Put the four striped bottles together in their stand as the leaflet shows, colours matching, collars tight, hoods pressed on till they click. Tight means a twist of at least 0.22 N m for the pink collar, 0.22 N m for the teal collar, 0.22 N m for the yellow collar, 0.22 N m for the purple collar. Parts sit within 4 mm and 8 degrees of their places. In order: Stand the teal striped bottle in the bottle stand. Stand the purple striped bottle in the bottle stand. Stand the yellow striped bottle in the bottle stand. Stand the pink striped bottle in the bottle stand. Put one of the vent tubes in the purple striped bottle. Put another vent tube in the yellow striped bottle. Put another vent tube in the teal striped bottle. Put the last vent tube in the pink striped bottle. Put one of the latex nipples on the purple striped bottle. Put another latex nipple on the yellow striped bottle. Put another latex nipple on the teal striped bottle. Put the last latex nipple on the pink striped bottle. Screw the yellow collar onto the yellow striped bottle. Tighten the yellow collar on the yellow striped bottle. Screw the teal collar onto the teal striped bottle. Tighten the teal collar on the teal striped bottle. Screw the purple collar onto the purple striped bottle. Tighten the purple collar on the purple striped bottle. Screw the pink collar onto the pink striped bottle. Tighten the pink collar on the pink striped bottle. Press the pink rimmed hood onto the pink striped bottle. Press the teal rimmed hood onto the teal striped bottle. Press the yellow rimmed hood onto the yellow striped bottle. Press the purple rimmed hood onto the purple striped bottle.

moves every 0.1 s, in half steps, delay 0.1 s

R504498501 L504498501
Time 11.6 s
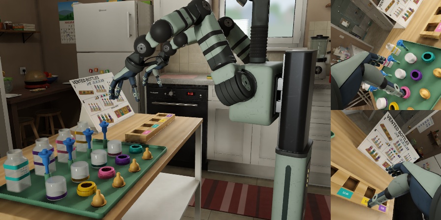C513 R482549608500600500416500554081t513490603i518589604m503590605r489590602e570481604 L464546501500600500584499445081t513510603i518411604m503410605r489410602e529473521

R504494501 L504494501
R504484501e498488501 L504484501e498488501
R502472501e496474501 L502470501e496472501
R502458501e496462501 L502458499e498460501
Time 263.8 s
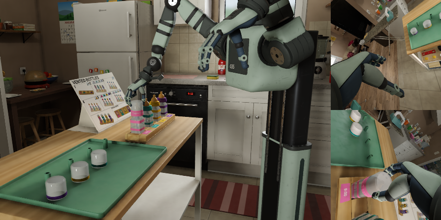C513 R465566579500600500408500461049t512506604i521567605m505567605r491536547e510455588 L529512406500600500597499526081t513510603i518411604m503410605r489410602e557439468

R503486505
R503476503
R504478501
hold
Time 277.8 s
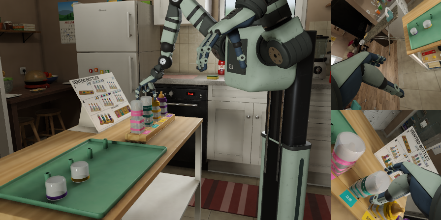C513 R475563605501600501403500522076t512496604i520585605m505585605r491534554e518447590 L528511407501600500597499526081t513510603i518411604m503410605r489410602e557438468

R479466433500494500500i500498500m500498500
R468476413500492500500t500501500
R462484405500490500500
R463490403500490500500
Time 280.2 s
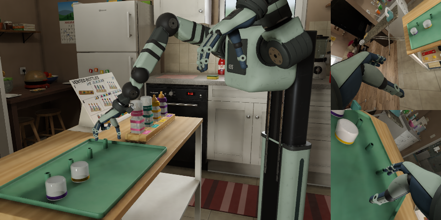C513 R443587519500600501400500492073t513497604i520582606m505582605r491534555e502482544 L529512406501600500597499526081t513510603i518411604m503410605r489410602e557438468

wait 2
R503500505
hold
R501498504
hold
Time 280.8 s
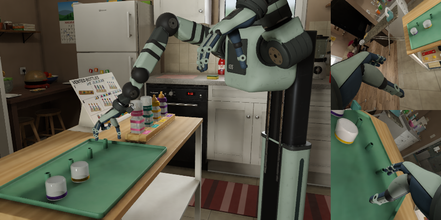C513 R443587520500600500400500492073t513497604i520582606m505582605r491534555e502482545 L529512406501600500597499526081t513510603i518411604m503410605r489410602e557438468

hold
B502503500
B507511500
B515524500
R500502494500500500500 B523535500
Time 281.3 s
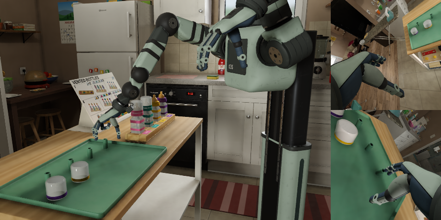C513 R442587517500600500400500492073t513497604i520582606m505582605r491534555e500482539 L528511405500600500597500526081t513510603i518411604m503410605r489410602e556438463

B529544500
B532549500
B532551500
B531549500
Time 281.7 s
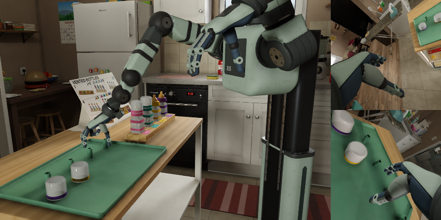C513 R433588491500600500400500492073t513497604i520582606m505582605r491534555e493482517 L519512378501600501597499526081t513510603i518411604m503410605r489410602e548438440

R506494508 B527543500
B521533500
B514522500
B507510500
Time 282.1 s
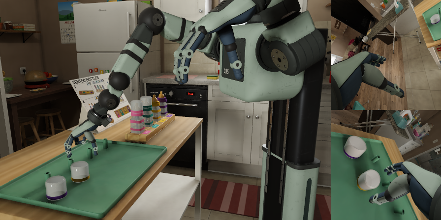C513 R428587475500600500400500492073t513497604i520582606m505582605r491534555e488481500 L514512361501600501597499526081t513510603i518411604m503410605r489410602e543438424

hold
hold
hold
hold
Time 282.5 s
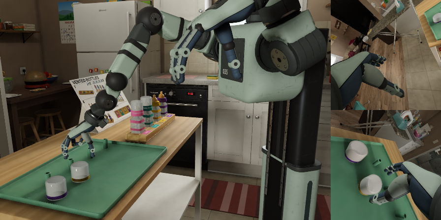C513 R428587475500600500400500492073t513497604i520582606m505582605r491534555e487481500 L514511362500600500597500526081t513510603i518411604m503410605r489410602e543438424

hold
hold
hold
hold
